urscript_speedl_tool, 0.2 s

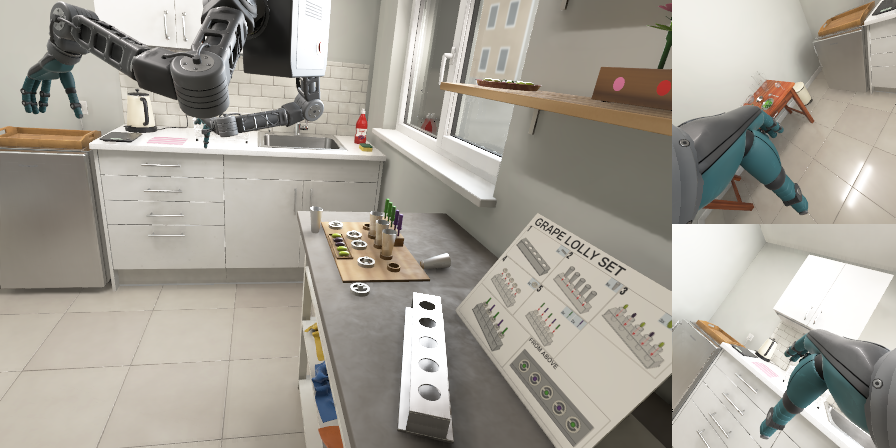R -537 334 1729, -46 71 53, -44 -70 57, 96, tips 15 -12 123, 21 106 124, 4 106 125, -13 107 122. L -659 170 1021, 0 100 0, 96 0 -28, 96, tips 15 12 123, 21 -106 124, 4 -106 125, -13 -107 122. Base. Camera 553, 3 37 93, 100 -8 0

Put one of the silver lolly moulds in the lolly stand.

speedl(in_tool([0.000, 0.000, 0.000, 0.00, 0.00, 0.00]), a=5) # right
rq_move(0) # right
set_thumb([0.000, 0.000, 0.000]) # right
set_index([0.000, 0.000, 0.000]) # right
set_middle([0.000, 0.000, 0.000]) # right
set_ring([0.000, 0.000, 0.000]) # right
speedl(in_tool([0.000, 0.000, 0.000, 0.00, 0.00, 0.00]), a=5) # left
rq_move(0) # left
set_thumb([0.000, 0.000, 0.000]) # left
set_index([0.000, 0.000, 0.000]) # left
set_middle([0.000, 0.000, 0.000]) # left
set_ring([0.000, 0.000, 0.000]) # left
set_base([0.000, 0.000, -0.51])
